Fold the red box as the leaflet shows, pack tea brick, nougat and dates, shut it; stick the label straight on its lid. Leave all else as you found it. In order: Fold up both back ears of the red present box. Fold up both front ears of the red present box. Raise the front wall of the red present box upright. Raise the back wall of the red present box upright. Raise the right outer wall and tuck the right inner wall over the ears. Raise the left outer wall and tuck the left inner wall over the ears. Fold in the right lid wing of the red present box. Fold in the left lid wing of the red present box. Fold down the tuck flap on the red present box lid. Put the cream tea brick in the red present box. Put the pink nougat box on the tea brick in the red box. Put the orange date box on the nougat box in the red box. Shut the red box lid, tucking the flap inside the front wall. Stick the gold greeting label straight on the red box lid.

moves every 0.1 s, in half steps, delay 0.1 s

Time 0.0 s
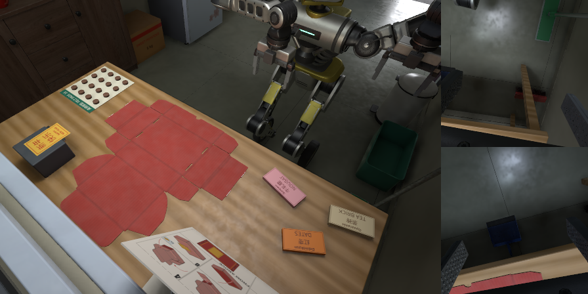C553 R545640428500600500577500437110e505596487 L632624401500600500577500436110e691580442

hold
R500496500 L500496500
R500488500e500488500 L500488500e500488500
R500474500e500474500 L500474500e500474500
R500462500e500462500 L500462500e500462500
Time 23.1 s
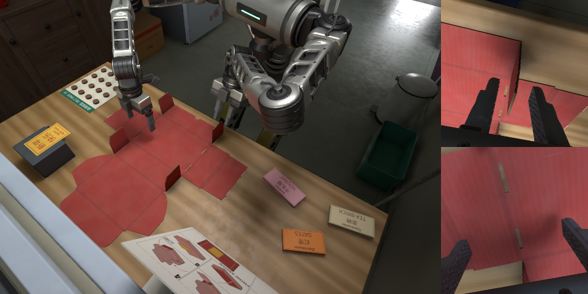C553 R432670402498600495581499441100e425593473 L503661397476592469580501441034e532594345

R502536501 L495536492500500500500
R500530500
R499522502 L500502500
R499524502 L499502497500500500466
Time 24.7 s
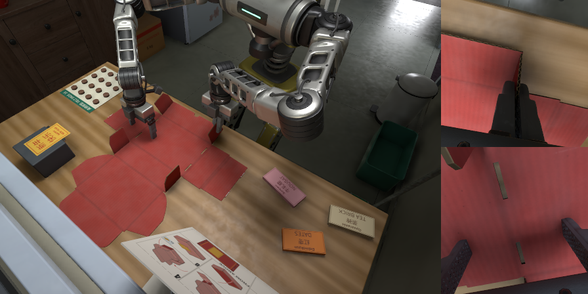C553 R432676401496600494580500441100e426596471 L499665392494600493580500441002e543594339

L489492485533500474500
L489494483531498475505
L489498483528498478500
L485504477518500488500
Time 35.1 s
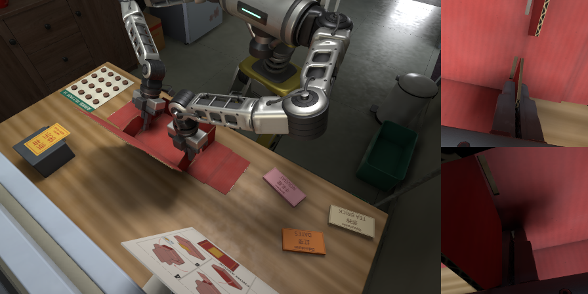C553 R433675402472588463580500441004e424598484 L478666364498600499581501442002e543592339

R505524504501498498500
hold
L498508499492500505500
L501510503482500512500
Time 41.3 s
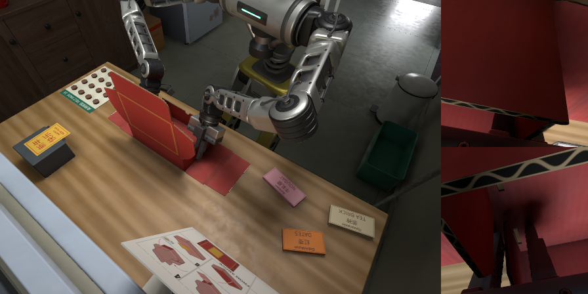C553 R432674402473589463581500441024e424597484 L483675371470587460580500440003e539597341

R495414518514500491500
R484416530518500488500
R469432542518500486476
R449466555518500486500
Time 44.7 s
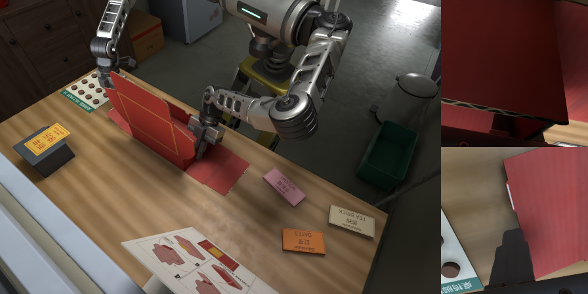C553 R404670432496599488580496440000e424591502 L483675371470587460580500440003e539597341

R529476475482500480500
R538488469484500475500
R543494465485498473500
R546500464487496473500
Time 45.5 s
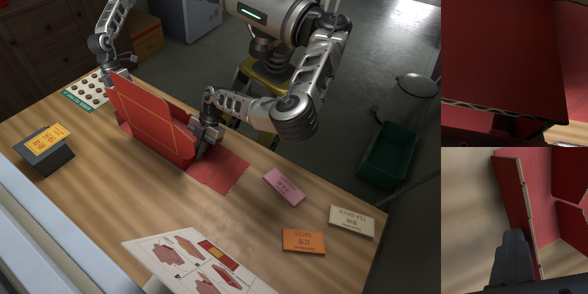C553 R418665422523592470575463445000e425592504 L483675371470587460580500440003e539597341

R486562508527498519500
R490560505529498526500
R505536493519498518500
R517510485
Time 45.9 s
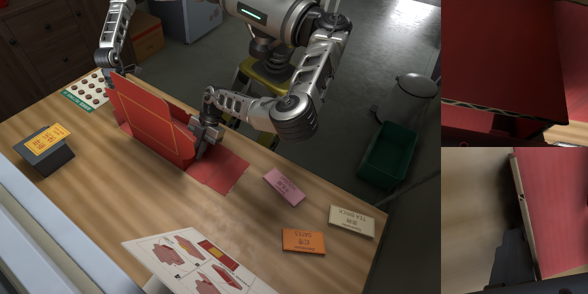C553 R417676423511599487579484441000e424594496 L483675371470587460580500440003e539597341

R517486485494500498500
R516468487486502492500e501488524
R522454481480502490500e502484533
R531450475478502491500e503486536
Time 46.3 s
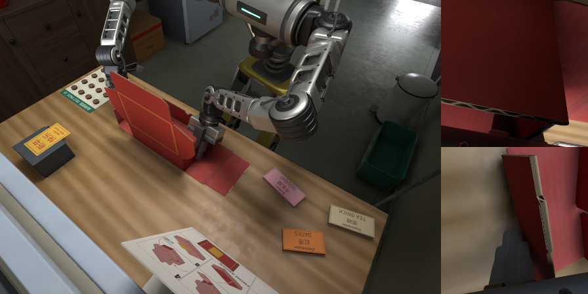C553 R418672421511598482579480441000e424593496 L483675371470587460580500440003e539597341

R539454470476502489500e504494529
R546458464479502488500e502498516
R546468464482502486500e502500511
R541474466484502485500e500498504
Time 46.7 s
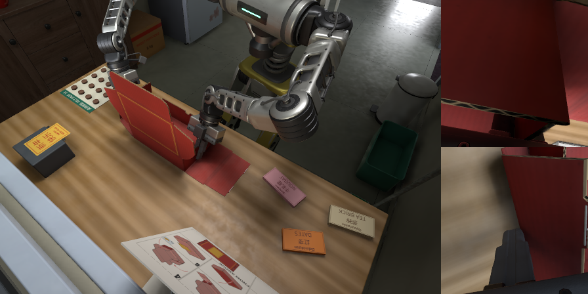C553 R425661416517593467576467444000e424590502 L483675371470586460580500440003e539597341

R531466475490500487500e500494504
R520454482493500491536
R514468486493500491500
R515496484494500493540
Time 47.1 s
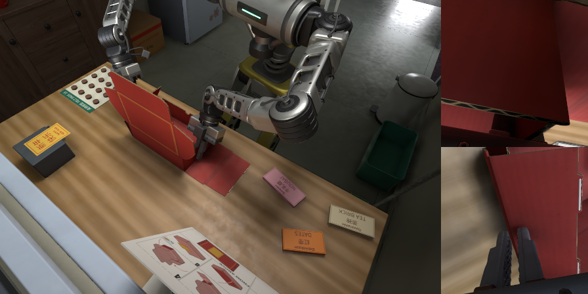C553 R432652412524589460572456447024e424589503 L483675371470586460580500440003e539597341

R519520479497502501520
R525536473500504511500
R525552475504506527491
R520556476508506540492
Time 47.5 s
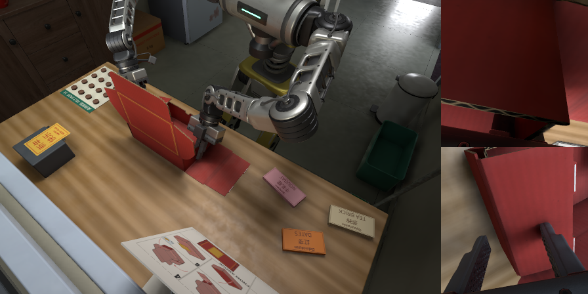C553 R437657407519589459573459446056e424590501 L483675371470586460580500440003e539597341

R511546483508506540500
R499534491508504535500
R493530495507502533500
R491530496506502534514
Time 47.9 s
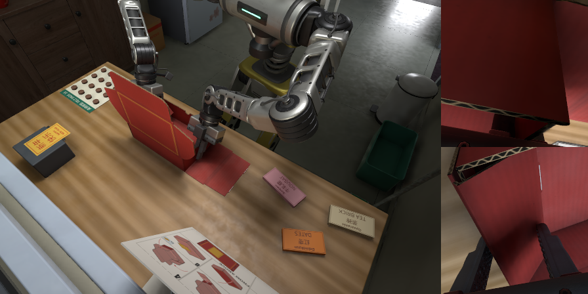C553 R439666405491593463580484442048e423590490 L483675371470586460580500440002e539597341

R478534507509502542500
R465534514510500547500
R470520510507500531500
hold
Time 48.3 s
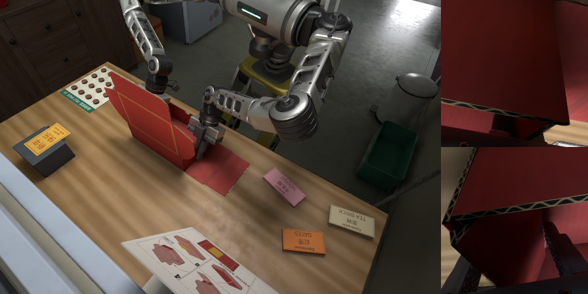C553 R434672407464588469580512441062e424593482 L483675371470586460580500440002e539597341

R494502498
R496502499500500500500
hold
R496502499
R496502499500500500460
R496502499500500500460
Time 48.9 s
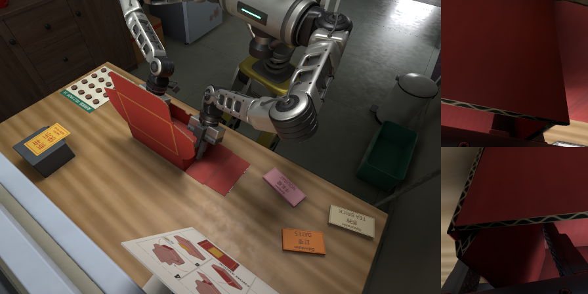C553 R434672407462587469580514441063e424593481 L483675371470586460580500440002e539597341

R494500498502500501460 L499524491496498500500
R490500498501502503473e500492494
R497504497499500504494
R500510496496500505500
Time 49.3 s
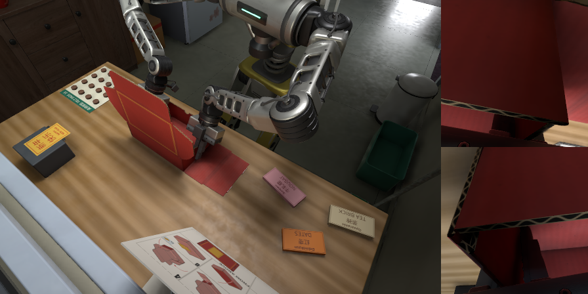C553 R434672407464588469580511441014e424592481 L482675371469586461580502440002e540597341

R498516495493500506500
R498514495493500506500
R498514495
hold
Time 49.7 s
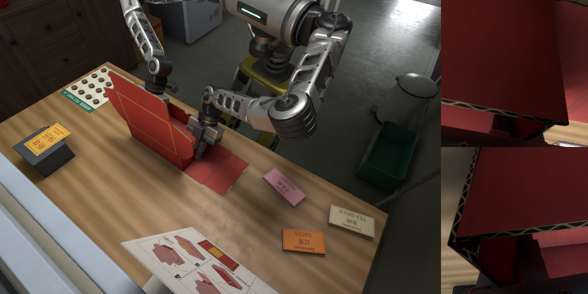C553 R433673406464586464580509441015e423593483 L482675371470586460580500440002e539597341

hold
R499516497499500504493
R500516496499500504493
R500516496500500506494
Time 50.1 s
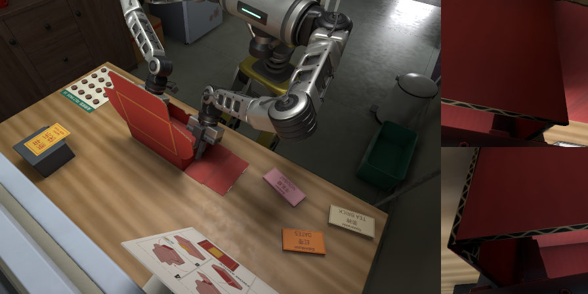C553 R433673406464586464580508441013e423593483 L482675371470586460580500440002e539597341

R500516496502500507494
R499516497502500507494
hold
R499520497
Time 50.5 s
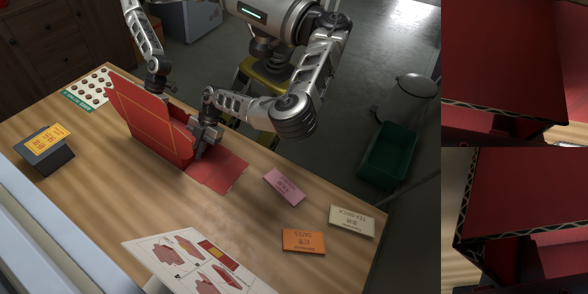C553 R433673406466586462581505441011e423593485 L482675371470586460580500440002e539597341

R499530497
R499536497
R499538497
hold
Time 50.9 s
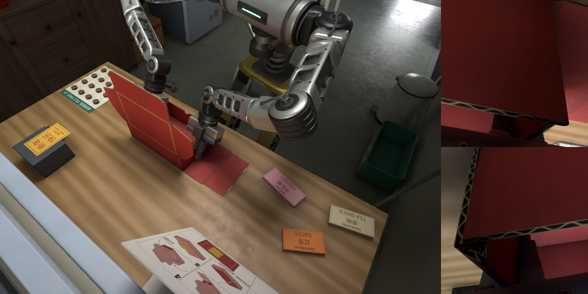C553 R433673406467586462581505441010e423593485 L482675371470586460580500441002e539597341

hold
R499538497506502511510
hold
hold
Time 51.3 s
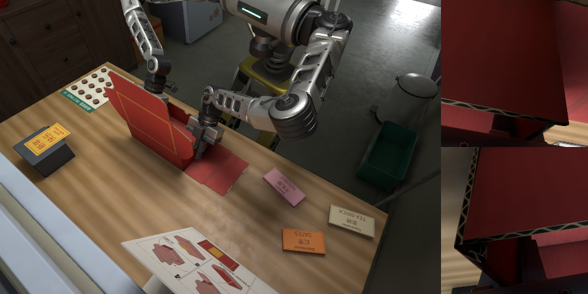C553 R433674406467586462581506442021e423594485 L482675371470586460580500441002e539597341

hold
hold
hold
hold
hold
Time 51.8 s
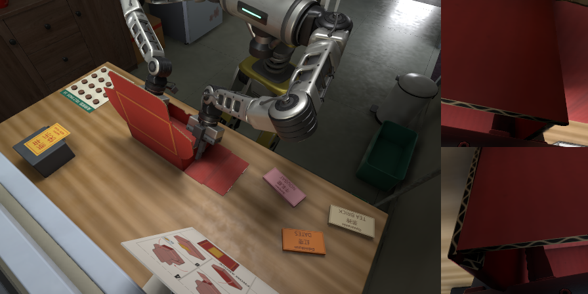C553 R433674406465586463581508442021e424594483 L482675371470586460580500441002e539597341

R496516499
R494506500500506506497
R494504500
R494506498498504506482
hold
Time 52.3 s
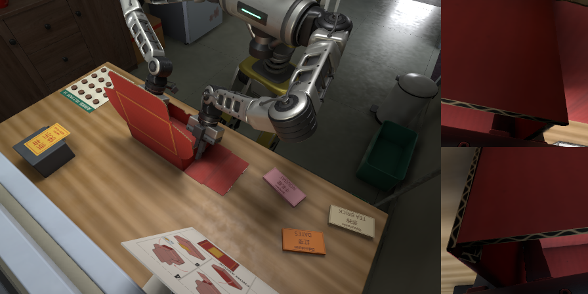C553 R433673406464586465580510441018e424594483 L482675371470586460580500441002e539597341

hold
hold
hold
hold
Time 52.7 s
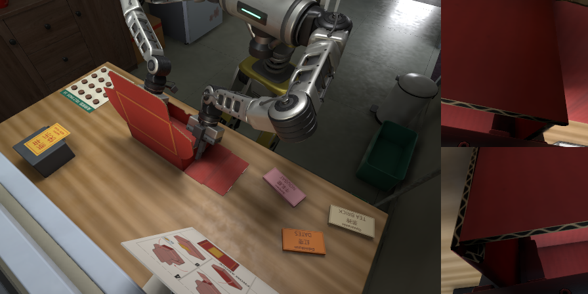C553 R433673406467586462580505441010e423594485 L482675371470586460580500440002e539597341

hold
R494516500506502513506
R494524500
R494530500
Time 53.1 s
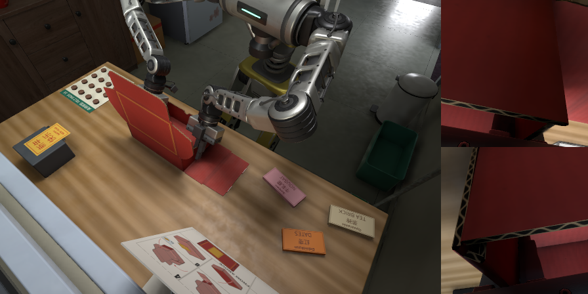C553 R433673406467586462581505441010e423594485 L482675371470586460580500440002e539597341

R494536500
R494538500503504510506
hold
hold
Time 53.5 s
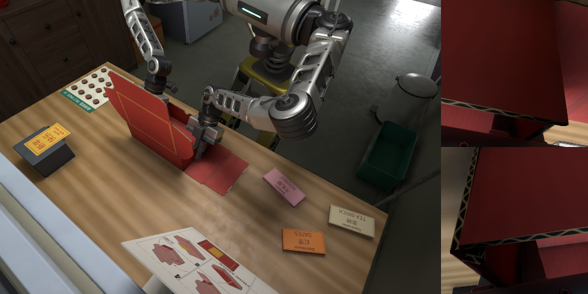C553 R433673406466586462581506441012e423594484 L482675371470586460580500441002e539597341

R496534500503502508500
hold
hold
R496534500503502508508
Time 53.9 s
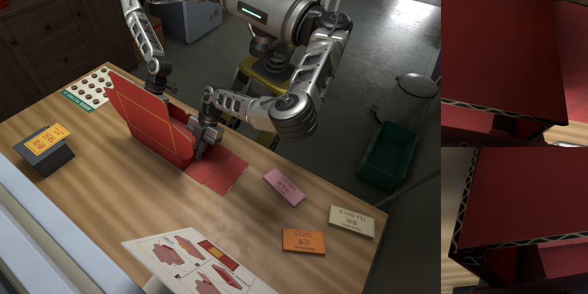C553 R433674406465586463580507441012e423594484 L482675371470586460580500441002e539597341

hold
hold
R496532500502502507508
hold
hold
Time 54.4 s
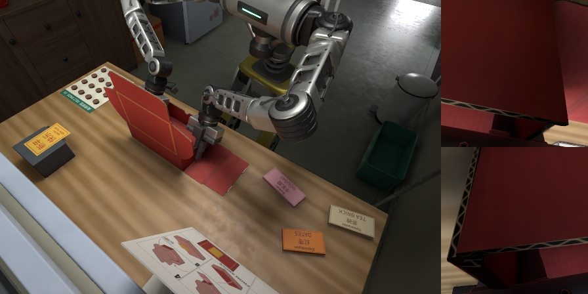C553 R433674406465586463581508441013e424594484 L482675371470586460580500441002e539597341

R496538499500504504509
R496542499499504502500
hold
hold
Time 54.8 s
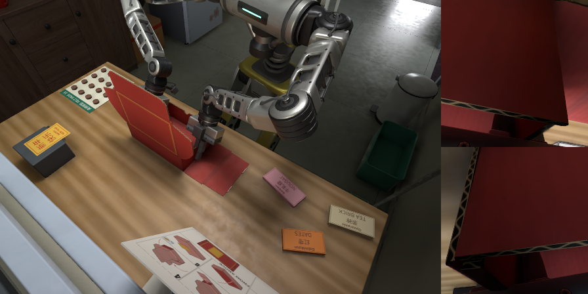C553 R433674406465586463580507441013e424594484 L482675371470586460580500441002e539597341

hold
R497528497496502500500
R497516497493502497510
R498504495489502496506
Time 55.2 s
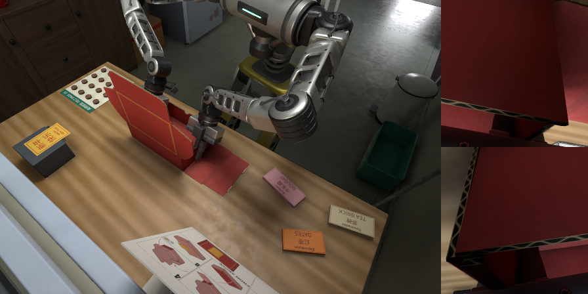C553 R434674406467587463580505441014e423594484 L482675371470586460580500441002e539597341

R498498495491502496500
R498498495494500500500
hold
hold
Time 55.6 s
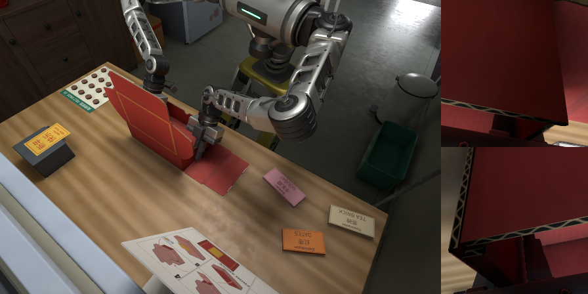C553 R433673406469586460580501440019e423594487 L482675371470586460580500441002e539597341

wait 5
R500504500
hold
hold
R498506499
hold
R498506499500500500496
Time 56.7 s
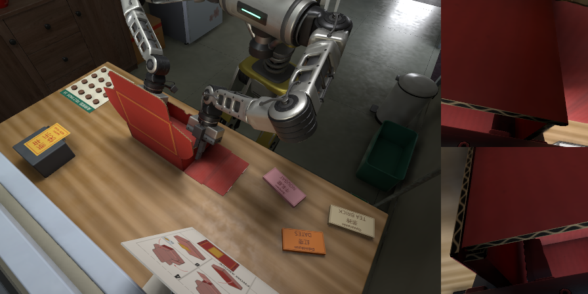C553 R434673406469586459580500440019e423594487 L482675371470586460580500440002e539597341

R498510499
R498514499
hold
R497514501500500500485
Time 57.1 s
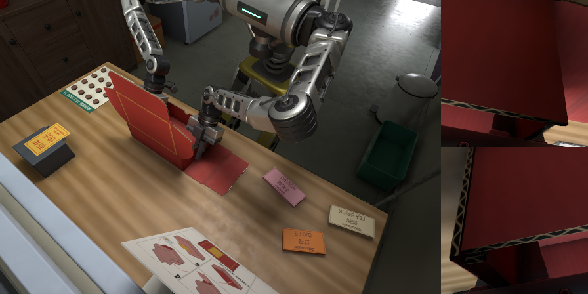C553 R434674406469586459580500440015e423595487 L482675371470586460580500440002e539597341

hold
R498512499497500501500
hold
L503518493497500501520
L503510493
L504494495
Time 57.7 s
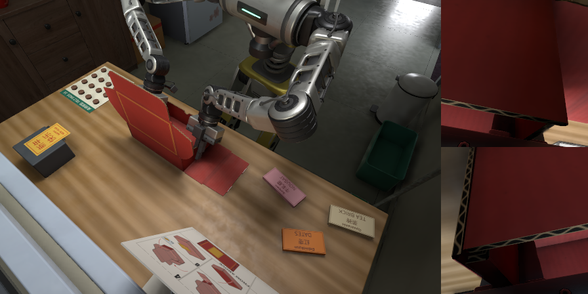C553 R434674406470586459580500440009e423595487 L482675370470586460580500441014e539597341

L503476497
L502450501500500500500
L506424507509500493500e515446489
Re502510501 L518414503516500487500e532436484
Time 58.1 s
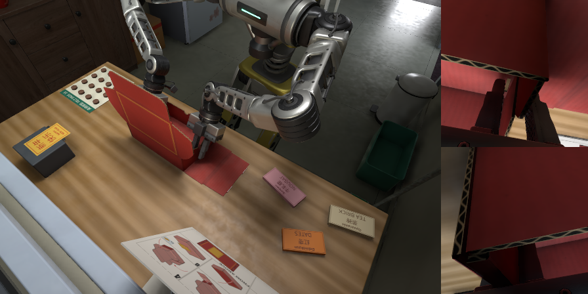C553 R434674406470586459580500440009e423595487 L483669370470587460580500441022e540594340

L535420488518500486500e555444480
L553448469520500486478e585464473
L567486453521500485500e599488476
Re500500496 L575510443519500484500e606500481
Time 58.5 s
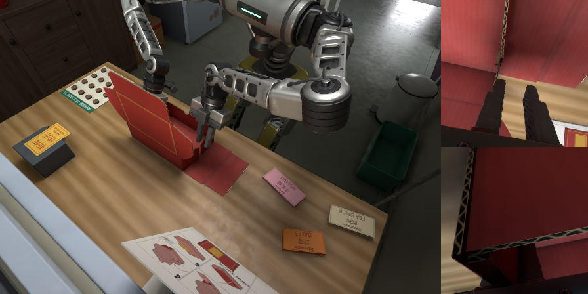C553 R434674406470586459580500440009e423595487 L490653368479594472580500440008e553583335

L576518441518500486500e605506489
L574526443518500486500
L568542447518500486500
L558558454518500486500
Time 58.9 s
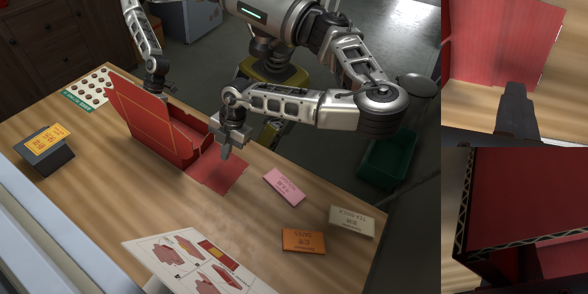C553 R433674406470586459580500440009e423593487 L507656355489598486580500440000e575584333

L549574463518502486500
L533562476515502489500
L513530488507500494500
L501506496
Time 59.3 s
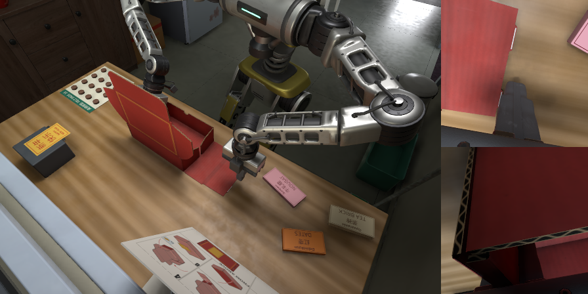C553 R433674406470586459580500440009e423593487 L518670347499600499580500440000e584589333

hold
hold
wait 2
L497500501
hold
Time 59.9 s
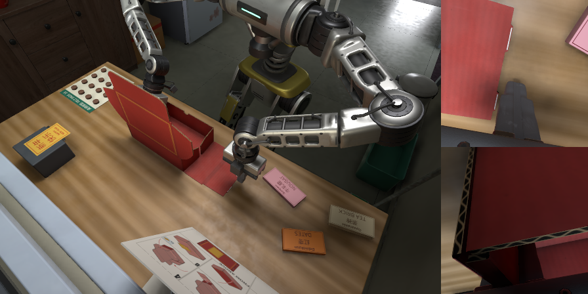C553 R433674406470586459580500440009e423593487 L518670347500600500580500440000e584590333

hold
hold
L497528503
L496552505
L490540509e475510497
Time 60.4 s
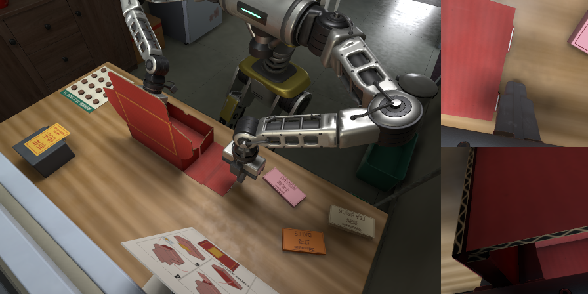C553 R433674406470586459580500440009e423593487 L518672347500600500580500440000e583591333

L485514511
L484504509
L492502505
L492492505498500506500
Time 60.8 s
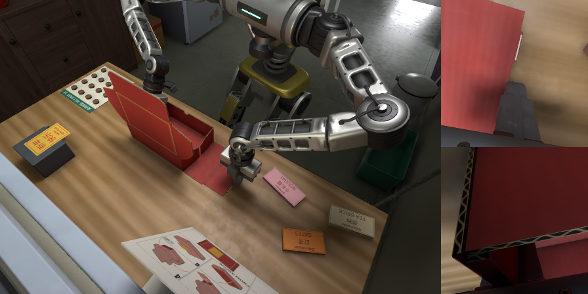C553 R433674406470586460580500440009e423594487 L516677349501600499580499440000e579592333

L492480505492500510500
L489468506490500515500
L486462508493500519500
L483460511500500523500
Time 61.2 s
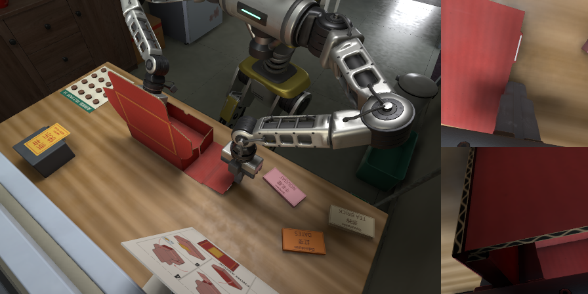C553 R433674406470586460580500440009e423594487 L516674349496600494580500440000e582591333

L477462515505500526500
L468472522512500524500
L461484528519500522500
L455490534523502524500
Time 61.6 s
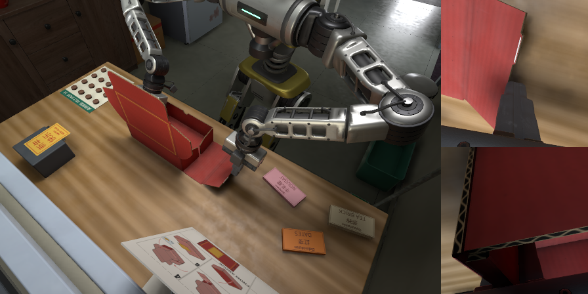C553 R433674406469586460580501440009e423594487 L513666351480598496580514441000e589590334

L454498536522502521500
L456498530519502518500
L461504528515502512500e481502495
L482524514507502498500
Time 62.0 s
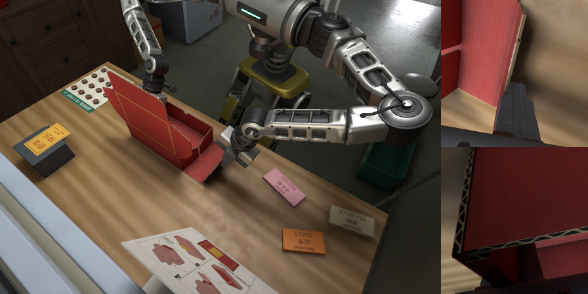C553 R433674407469586460580501440009e423594487 L504664358466593511575534444000e588591334

L501546498498502484500
L512556492488502470500
L509556493484502464500
L493534502488502476500
